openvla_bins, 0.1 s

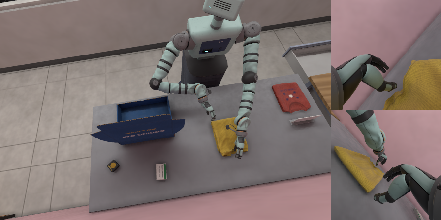R 309 44 1072, 25 76 60, 31 52 -80, 50, tips 13 8 104, 18 70 106, 3 71 105. L 443 271 985, -3 85 53, 15 -52 84, 40, tips 13 -13 105, 17 -66 105, 3 -65 106. Base. Camera 1889, -6 -40 -92

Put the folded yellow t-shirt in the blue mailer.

129 128 129 128 128 128 159 128 128 128 128 128 128 128 128 128 129 123 124 129 127 128 127 128 128 128 128 128 128 128 128 128 128 128 128
